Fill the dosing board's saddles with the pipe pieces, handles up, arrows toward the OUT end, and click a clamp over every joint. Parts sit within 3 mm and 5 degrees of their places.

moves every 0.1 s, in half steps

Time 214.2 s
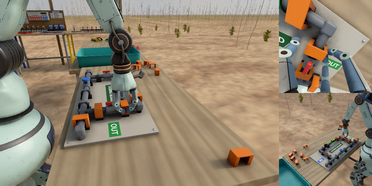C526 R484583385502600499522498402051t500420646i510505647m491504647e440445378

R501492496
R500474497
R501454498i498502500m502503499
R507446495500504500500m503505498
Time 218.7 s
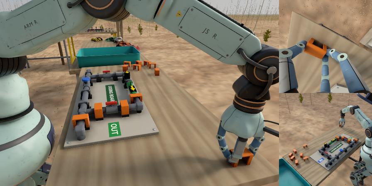C526 R560588332499600500401499484035t500439647i507504648m493503648e482492351

R496490499t500520499i480489486m520490486
R496472499t500535495i466480467m535480467
R498452499t500547488i458475448m542475448
R500432500m541476449
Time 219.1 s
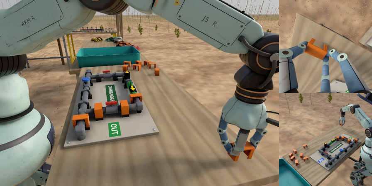C526 R559580332499600500401499484030t500443646i505503647m496503647e480488351

R499422502t500547487i458476450m542476450
R499420502
R500430500m541475450
R500450500
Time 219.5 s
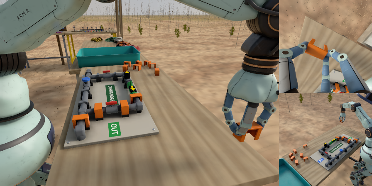C526 R559564332499600500401499484029t500444646i505504647m496504647e477481351

R500472500
R500488500
hold
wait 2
B500501500
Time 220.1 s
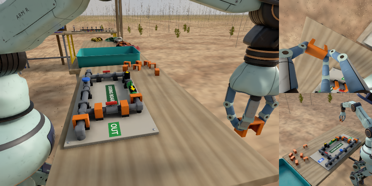C526 R559562332499600500401499484029t500444646i505504647m496504647e477480351

B500503499
B499505498
B499508497
B499511496
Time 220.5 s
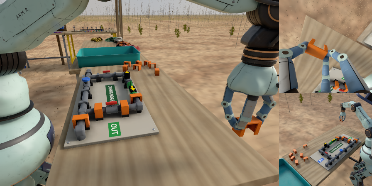C526 R558562332499600500401499484029t500444646i505504647m496504647e475481353

B499514495
B499517495
B499519494
B499522493
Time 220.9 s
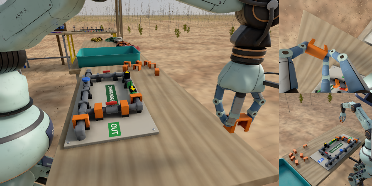C526 R553562336499600500401499486029t500444646i505504647m496504647e471481358

B498524492
B498526491
B498528490
B498531489
